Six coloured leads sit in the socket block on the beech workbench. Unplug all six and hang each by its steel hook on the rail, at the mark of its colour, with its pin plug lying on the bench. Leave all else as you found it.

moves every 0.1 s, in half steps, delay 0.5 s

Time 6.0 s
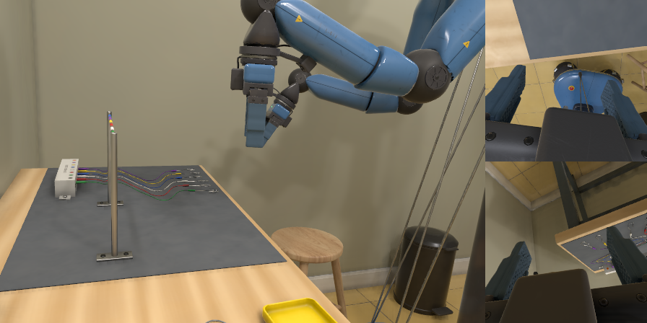C513 R515557566448585488508491401094e624514559 L507532432500600500498500600094e583498442

hold
R504496496504492501500
R508490489511482503500
R511486483518472504500
R514484480524464504500
R519482477527458504500
R521480473530452504500
R519478474530450504500
R519478474528450505500
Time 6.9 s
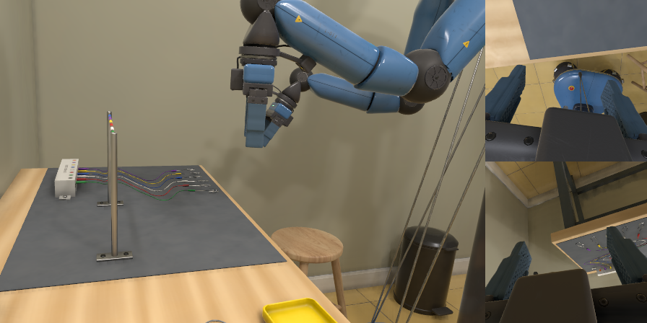C513 R517555563448585489521500402094e626515558 L507532432500600500498500600094e583498442

R521480473528450505500
R519480471531450505500
R521478473531450505500
R521478473530450504500
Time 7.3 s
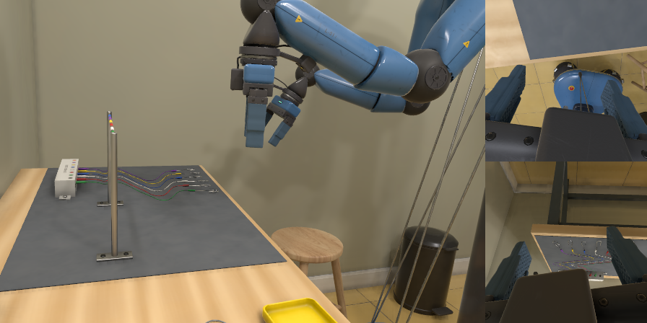C513 R520551559449585490549519415094e628515558 L507532432500600500498500600094e583498442

R521478473530450504500
R518478473528450505500
R518478473528450505500
R521480473528450505500
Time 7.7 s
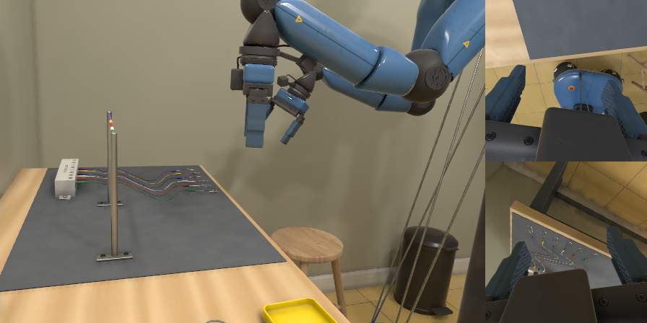C513 R525546552450586490577540450094e633515557 L507532432500600500498500600094e583498442

R521480473528450505500
R521478473528450505500
R519478471528450505500
R519478471530450504500
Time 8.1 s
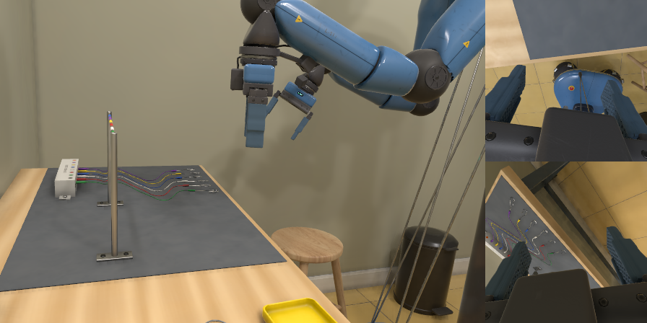C513 R529542547450586490586549487094e634515557 L507532432500600500498500600094e583498442

R519478471528450505500
R519478474528450505500
R519478474528450505500
R519478471528450505500
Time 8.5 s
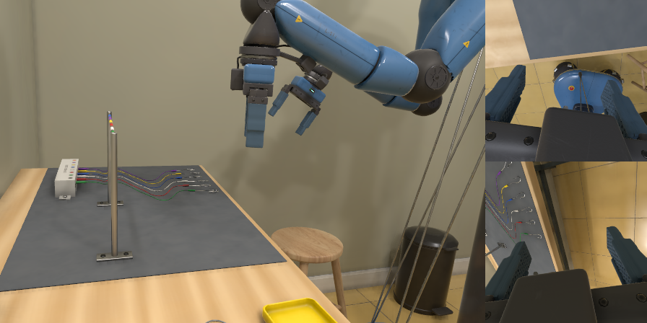C513 R534537541450586490581550531094e637515558 L507532432500600500498500600094e583498442

R519480471528450505500
R519478471527448506500
R521478473527448506500
R521478473528450508500
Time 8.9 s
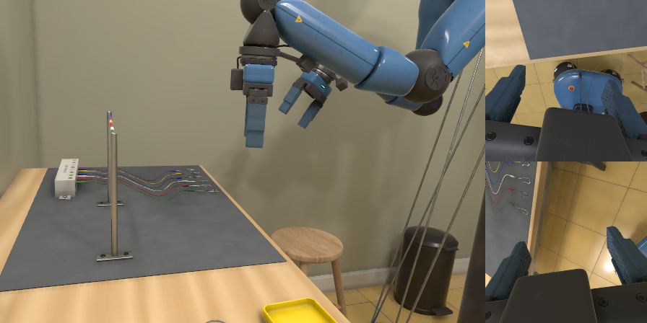C513 R538532534450586491555540573094e638515559 L507532432500600500498500600094e583498442

R518480473527454506500
R516482477523458505500
R514484480518464504500
R511486483516470504500
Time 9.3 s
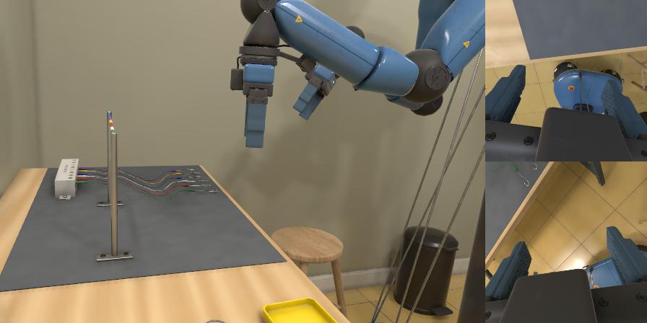C513 R542528528450586490525526593094e638515559 L507532432500600500498500600094e583498442

R507490487511480503500
hold
R500500500500498500500
hold
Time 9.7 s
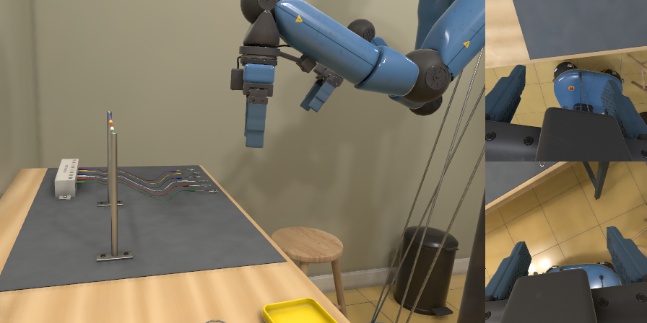C513 R547523522449585489487505599094e637515560 L507532432500600500498500600094e583498442

R501500501
B501500501
B504501503
B509502506
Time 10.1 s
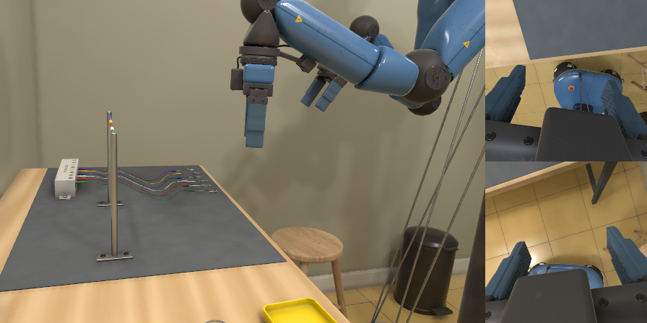C513 R547522521449585488478500598094e637515560 L507532432500600500498500600094e583498442

B514502509
B518503511
B521504514
B525505517
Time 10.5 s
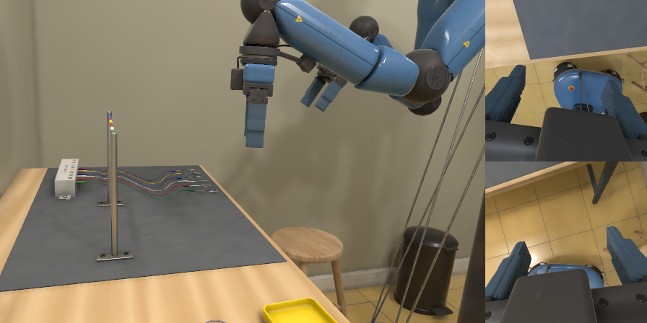C513 R547522521449585488478500598094e637515560 L507532432500600500498500600094e582498442

B528505519
B531506520
B533506522
B535506524
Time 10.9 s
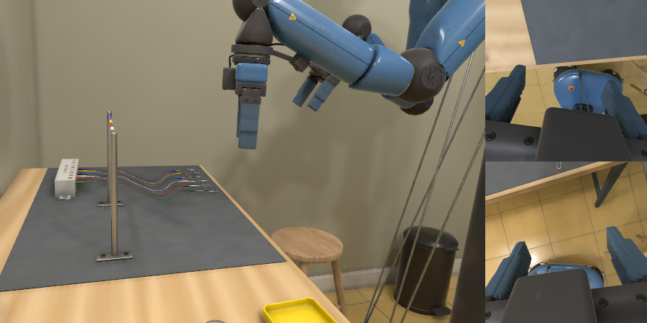C513 R539522515449585486475501597094e627515557 L502532425500600500494500600094e577498438

B536507525
B537507525
B538507525
B537507525
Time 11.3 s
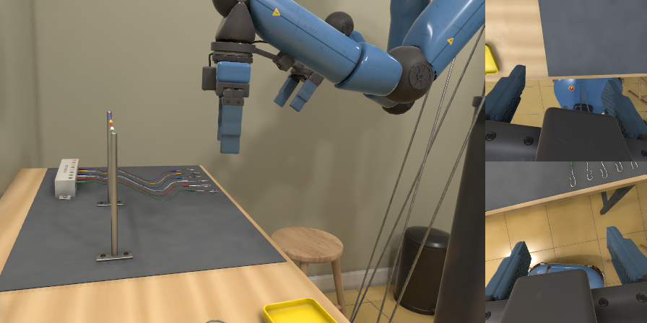C513 R527522507450585484469501595094e615515554 L495531414500600500489500599094e570498433

B536507524
B535507523
B533506522
B531506521
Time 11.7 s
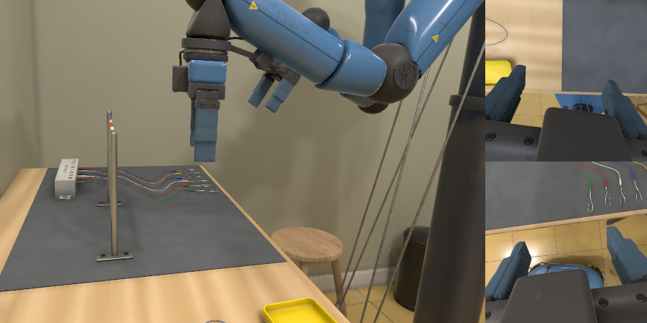C513 R511522493452585480462501593094e595515548 L486532399500600500482500598094e560498423

B528505519
B525505517
B521504514
B517503511
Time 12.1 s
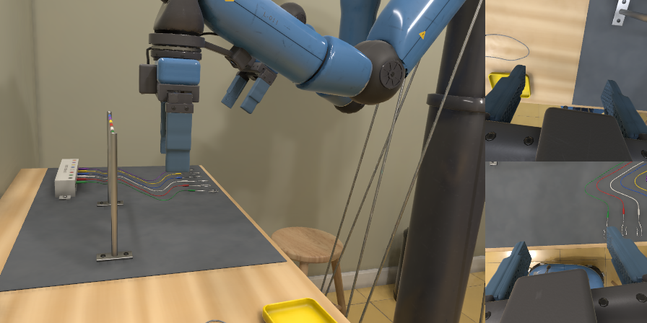C513 R496522479453585476456501590094e576515539 L479532383500600500474500597094e550498413

B513502509
B509501506
B505501503
hold
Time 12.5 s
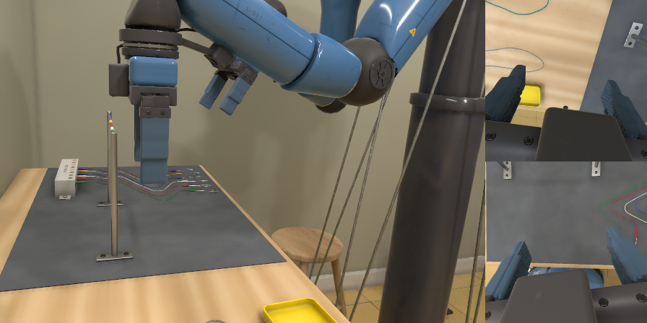C513 R485522467455585474450500587094e559515531 L473532370500600500469500595094e542498402

hold
hold
hold
hold
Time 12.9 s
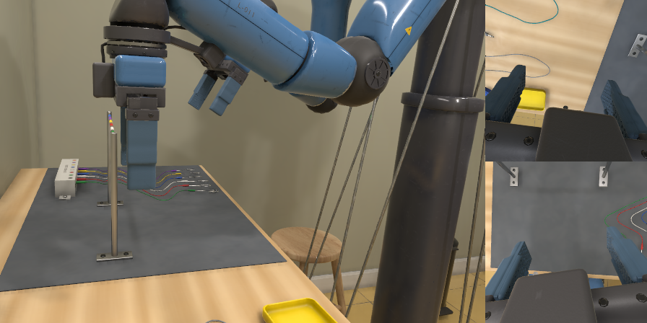C513 R482522463455585473449500586094e555515528 L472532366500600500467500594094e540498400

R496502502500500500460
R487508510501502499460
R476518522501502499460
R460528536501504496500
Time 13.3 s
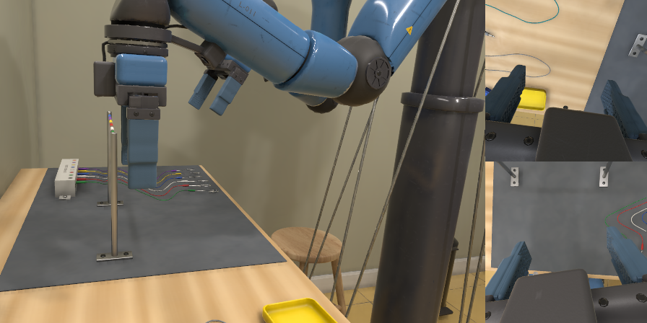C513 R482522463455585473449500586094e555515528 L472532366500600500467500594094e540498399

R447538549501506496460
R440544554503506494460
R436546555503506494463
R435546557504508496500
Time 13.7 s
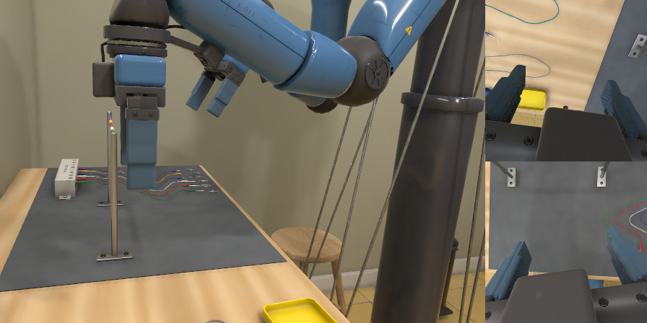C513 R480523464456586474449500586090e555515528 L472532366500600500467500594094e540498400

R435546557504508496500
R435546557503506494500
R436546555503506494500
R433546552504508496500
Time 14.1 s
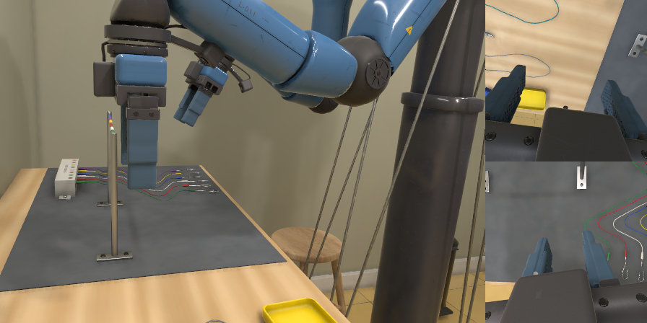C513 R468532475459588476452501588032e555515527 L472532366500600500467500594094e540498400

R429548545506508494500
R424548533506508494500
R420548520504508493500
R422544506503506494500
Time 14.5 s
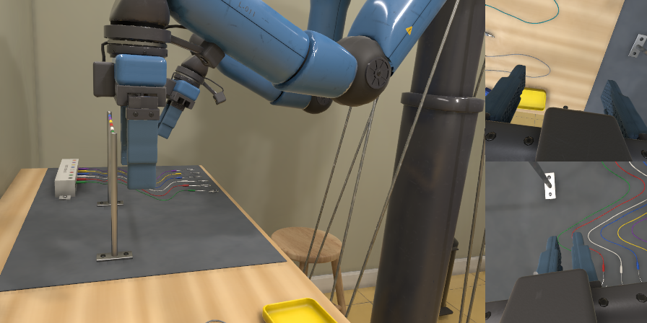C513 R454543487462590480457502590017e549515524 L472532366500600500467500594094e540498400

R429538496504506496500
R446528490
R464518488501504499500
R484508493
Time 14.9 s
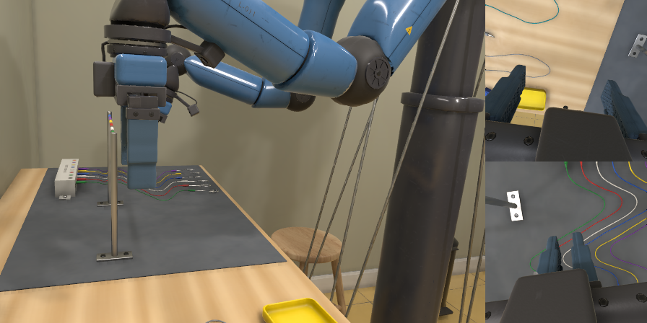C513 R438554496465592485462501593017e537514521 L472532366500600500467500594094e540498400

hold
hold
hold
hold
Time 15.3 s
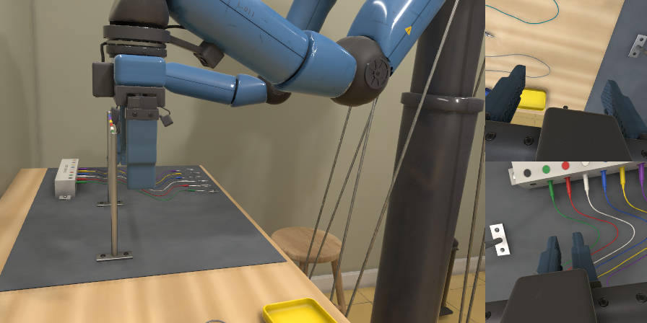C513 R423562495468594488466500594017e520509518 L472532366500600500467500594094e540498400

R484506490
R468514481
R454522473
R448528467500502500500
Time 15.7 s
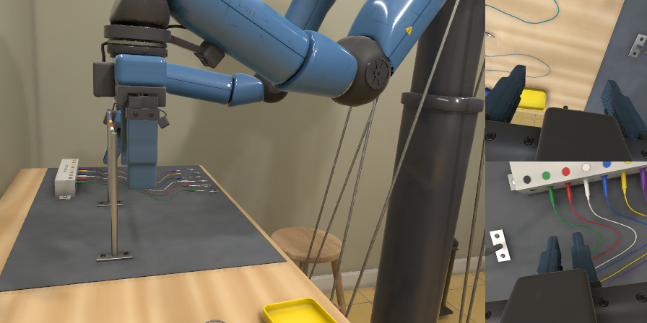C513 R423562495468594488466500594017e520509518 L472532366500600500467500594094e540498400

R458530474
R474530486
R487528493
R493522496
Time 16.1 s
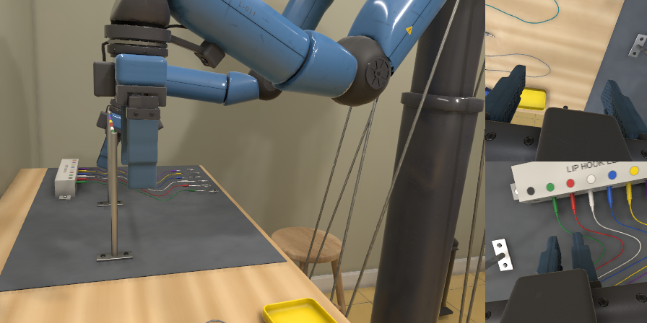C513 R418565492468594488467500594017e516507517 L472532366500600500467500594094e540498400

R499512499
hold
hold
R500500500500500500483
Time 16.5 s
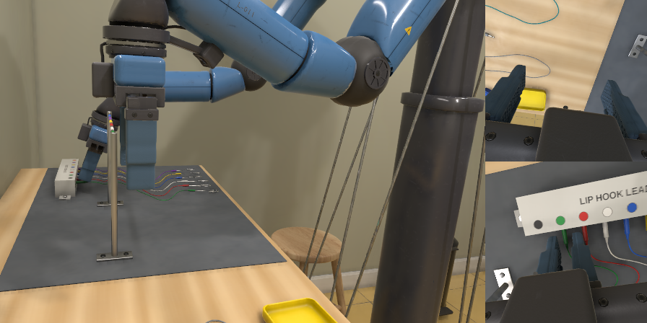C513 R410572487468594489467500595017e505501513 L472532366500600500467500594094e540498400

hold
hold
hold
hold
hold
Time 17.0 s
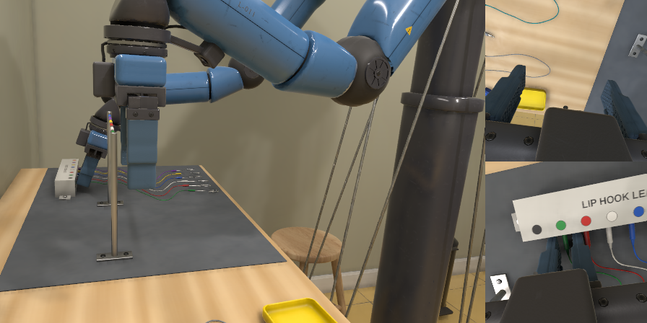C513 R409574487468594489467500595017e504501512 L472532366500600500467500594094e540498400

R504498501
R513498504
R519498507
R523498508
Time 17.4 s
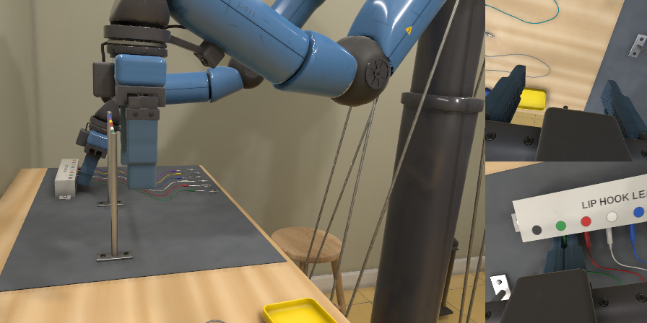C513 R409574487468594489467500595005e504501512 L472532366500600500467500594094e540498400

R523500508
R517504505
R514510505
R510514504
R507514501
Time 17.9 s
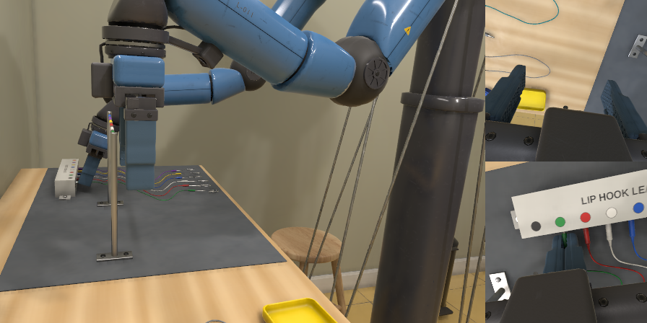C513 R411574487468594489467500595005e506502513 L472532366500600500467500594094e540498399

R504506501
hold
hold
hold
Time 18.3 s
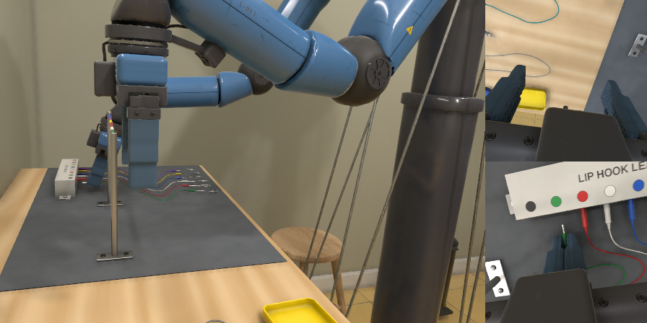C513 R415575489468594489467500595005e511505514 L472532366500600500467500594094e540498400

R500500500501500501512
hold
R500500500500500500500
R500498500
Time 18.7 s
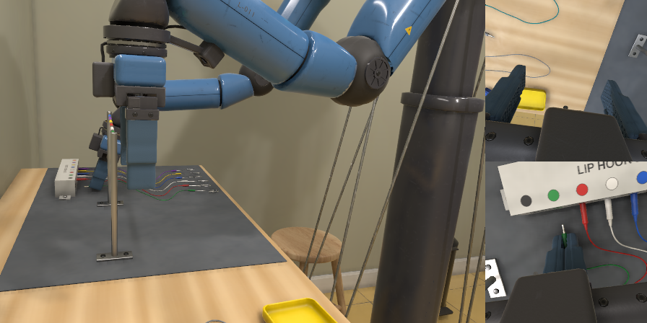C513 R416577489468594489467500595005e511505514 L472532366500600500467500594094e540498400

hold
hold
R500490500
R500474500
